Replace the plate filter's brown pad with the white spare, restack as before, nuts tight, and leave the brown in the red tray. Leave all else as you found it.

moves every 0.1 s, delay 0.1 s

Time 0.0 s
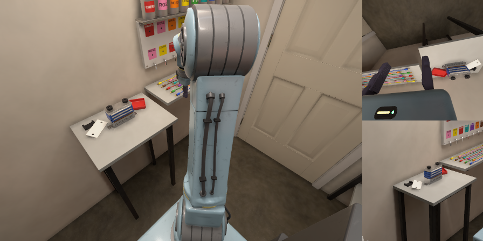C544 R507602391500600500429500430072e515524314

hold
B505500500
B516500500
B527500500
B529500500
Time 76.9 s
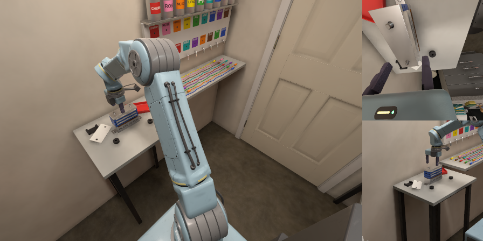C544 R433629400500600500572500430068e486546346

R501521507
R500524502
R500519501
R498509501
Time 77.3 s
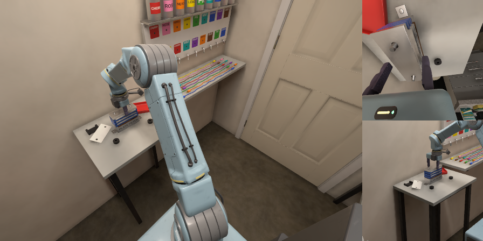C544 R434638402501600500570499429068e484550350

R498502501
hold
hold
hold
R500500500500500501486
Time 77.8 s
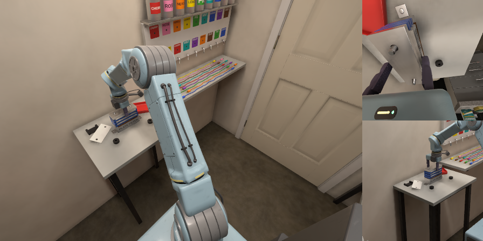C544 R433639402501600500570500429068e484550350

hold
R500500500500500500500
hold
R500494500
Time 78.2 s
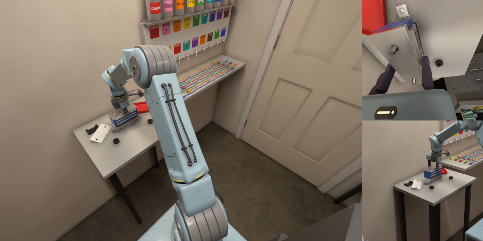C544 R433639402500600500570500429057e484550350

R500482500
R500472500500500500496
R500470500
R507479493
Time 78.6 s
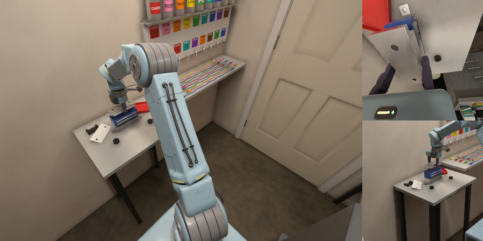C544 R433629402500600500570500429057e485547347

R518492481
R528507470
R533519465
R530533469
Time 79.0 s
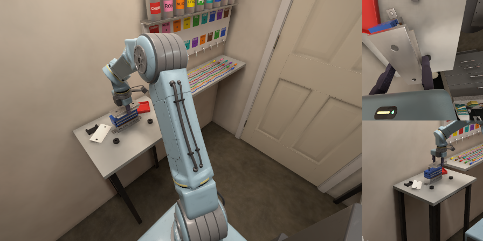C544 R444631391500600500570500429057e493539339

R522548477
R512555487
R505551494
R502540498
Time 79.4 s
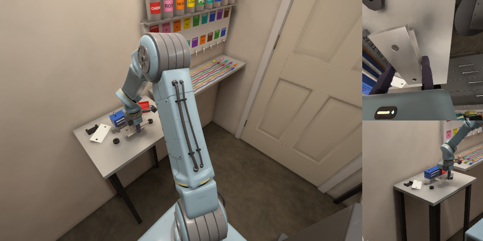C544 R451654384500600499570499429057e491543345

R500525500
R500512500
hold
hold
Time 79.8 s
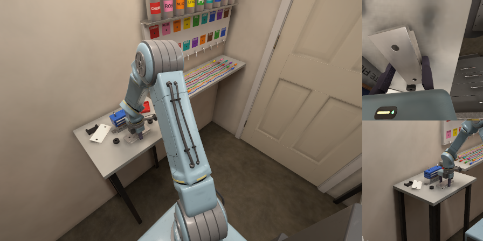C544 R451661384500600500570500429057e489546348

R500502500500500500511
hold
hold
hold
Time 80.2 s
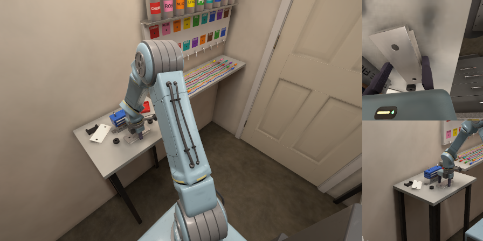C544 R451660384500600500570500429068e489546348

R501501500
R502496499
R502487498
R501471499
R499458501
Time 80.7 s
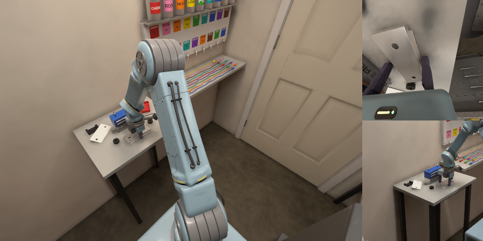C544 R451656383500600500570500429068e491543344

R494451506
R488450513
R479460523
R471474530
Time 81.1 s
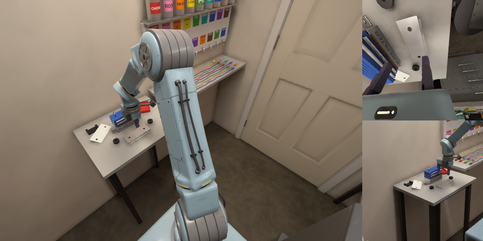C544 R447635388500600500570500429068e493538339

R467491533
R470504531
R481518520
R492527509
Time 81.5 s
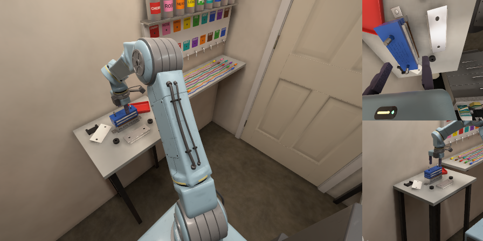C544 R434633401500600500570500429068e485548348

R499527503
R500523501
R499513500
R498505501
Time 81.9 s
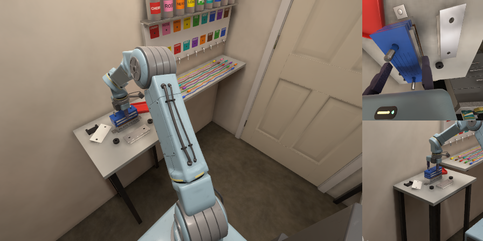C544 R433643402500600500570500429068e484552352

R498501502
R499500501
hold
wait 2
R500500500500500500486
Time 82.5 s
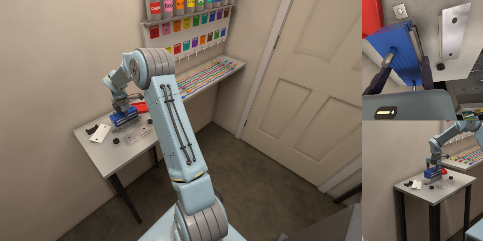C544 R433644402500600500570500429068e483552352

hold
hold
hold
R500494500
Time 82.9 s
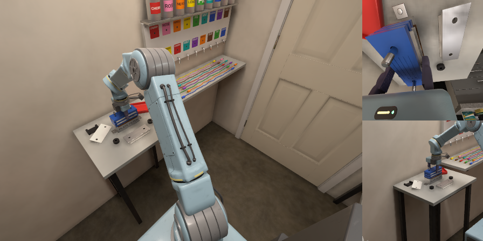C544 R433644402500600500570500429057e483552352

R499484500500500500496
R499475500
R500469500
R501470499
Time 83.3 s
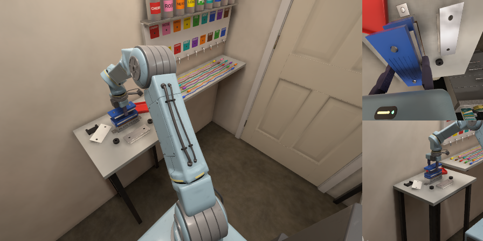C544 R433634402500600500570500429057e485549349

R503476497
R510488490
R520499479
R528510470
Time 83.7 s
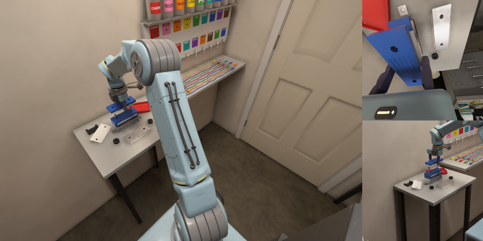C544 R437628398500600500570500429057e489543343

R532519466
R528531470
R519544479
R511548489
